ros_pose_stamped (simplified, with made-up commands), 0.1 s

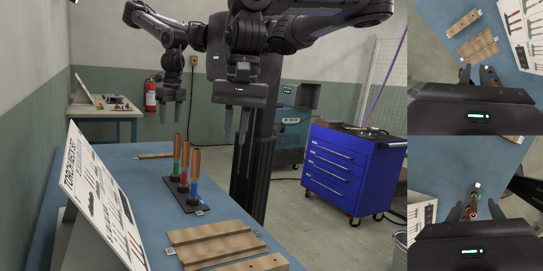R 338 -42 227, 0 0 -100, -99 -17 0, 60. L 449 401 286, 0 -1 -100, 63 -78 0, 20. Base. Camera 867 796 434, -62 -74 -25, -78 62 8
right_pose: {position: {x: 0.3381, y: -0.0424, z: 0.2266}, orientation: {x: 0.764, y: -0.645, z: 0.002, w: 0.000}}
right_gripper: {position: 0.0604}
left_pose: {position: {x: 0.4492, y: 0.4007, z: 0.2857}, orientation: {x: 0.943, y: 0.332, z: -0.001, w: 0.003}}
left_gripper: {position: 0.0197}
base: {forward: 0.0000, left: 0.0000, turn_left: 0.000}

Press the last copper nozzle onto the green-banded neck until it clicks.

right_pose: {position: {x: 0.3385, y: -0.0896, z: 0.2312}, orientation: {x: 0.764, y: -0.645, z: 0.002, w: 0.002}}
left_pose: {position: {x: 0.4488, y: 0.3994, z: 0.2863}, orientation: {x: 0.943, y: 0.332, z: 0.000, w: 0.002}}
base: {forward: -0.0001, left: 0.0001, turn_left: 0.000}
